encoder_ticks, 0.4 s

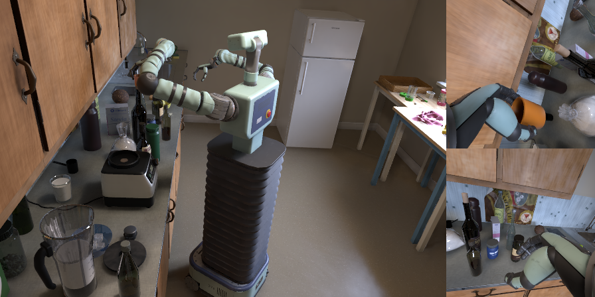R joints 40 78 -22 111 112 -67 63, 470 -252 342, -5 57 -82, 100 9 0, 38, tips 13 14 104, 18 65 105, 4 64 105. L joints 97 66 -60 110 121 -142 117, 473 246 464, 3 34 -94, -97 -23 -12, 42, tips 12 -12 104, 18 -67 105, 3 -66 105. Torso joints 411. Base. Camera -698 1423 1036, 43 -75 -50, -85 -53 7
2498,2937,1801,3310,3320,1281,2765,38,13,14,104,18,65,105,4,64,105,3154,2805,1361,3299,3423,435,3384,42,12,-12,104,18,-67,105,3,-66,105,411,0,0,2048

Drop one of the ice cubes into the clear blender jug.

2494,2938,1803,3308,3322,1283,2760,38,13,14,104,18,65,105,4,64,105,3159,2801,1357,3298,3426,433,3389,27,14,-26,102,17,-58,104,4,-62,105,411,-62,100,2116
